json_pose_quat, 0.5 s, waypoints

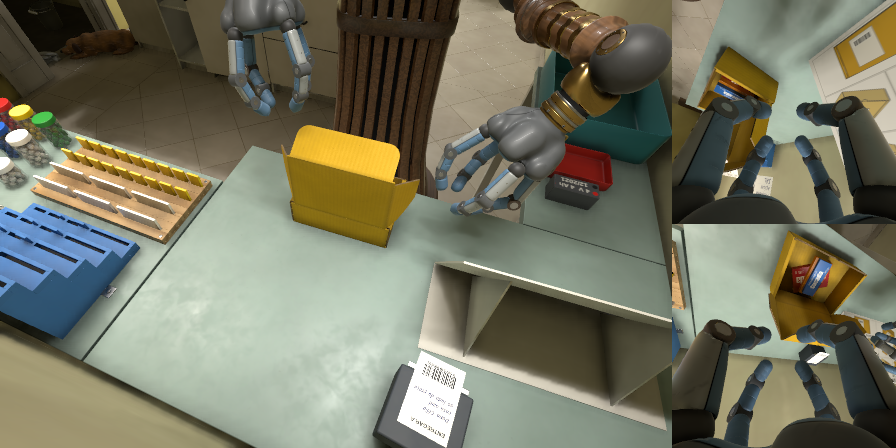R 555 -210 1094, 36 19 -91, 52 77 37, 55, tips 0 -37 178, 37 0 179, 0 37 179, -37 -1 179. L 643 126 990, 15 -51 -84, 27 84 -46, 54, tips 0 37 179, 37 0 179, 0 -36 179, -36 0 179. Base. Camera 1066 -52 1463, -57 -6 -82, -12 99 1
{"right": {"position": [0.555, -0.210, 1.094], "rotation": [0.144, 0.305, 0.929, 0.151], "gripper": 0.055, "thumb": [0.000, -0.037, 0.178], "index": [0.037, 0.000, 0.179], "middle": [0.000, 0.037, 0.179], "ring": [-0.037, -0.001, 0.179]}, "left": {"position": [0.643, 0.126, 0.990], "rotation": [0.112, 0.114, 0.954, -0.256], "gripper": 0.054, "thumb": [0.000, 0.037, 0.179], "index": [0.037, 0.000, 0.179], "middle": [0.000, -0.036, 0.179], "ring": [-0.036, 0.000, 0.179]}, "base": [0.000, 0.000, 0.000]}

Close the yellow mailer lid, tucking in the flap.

{"right": {"position": [0.591, -0.259, 1.044], "rotation": [0.111, 0.178, 0.954, 0.214], "gripper": 0.054, "index": [0.036, 0.000, 0.179], "ring": [-0.037, 0.000, 0.179]}, "left": {"position": [0.691, 0.107, 0.996], "rotation": [0.051, 0.105, 0.958, -0.264], "middle": [0.000, -0.037, 0.179]}}
